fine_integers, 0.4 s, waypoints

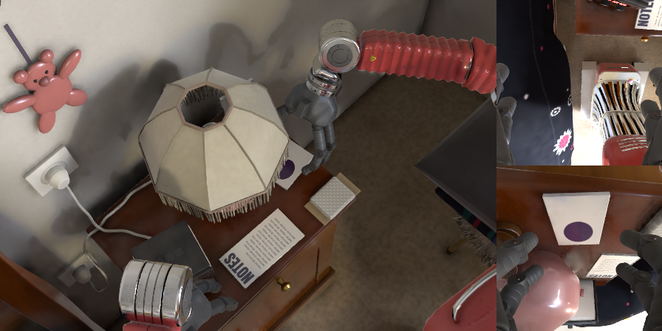R 680 -105 717, -8 58 -81, -99 -14 0, 76, tips 18 -46 146, 18 46 147, -18 46 146, -18 -46 146. L 522 268 909, 0 0 -100, 0 -100 0, 126, tips 18 74 147, 18 -74 147, -18 -74 147, -18 74 147. Camera 275 285 1941, 33 -23 -91, -69 -72 -6
68040,-10505,71679,-20059,17486,6513,7598,1842,-4608,14640,1842,4590,14656,-1842,4609,14649,-1842,-4613,14630,52194,26834,90867,31414,-3,-29,12610,1842,7400,14657,1842,-7402,14656,-1842,-7403,14656,-1842,7408,14653

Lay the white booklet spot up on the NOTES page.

67915,-8980,68980,-20056,17477,6503,7627,1842,-4649,14619,1842,4628,14598,-1842,4629,14598,-1842,-4648,14630,52201,26838,90862,31413,-3,-16,12610,1842,7400,14657,1842,-7402,14656,-1842,-7403,14656,-1842,7408,14654
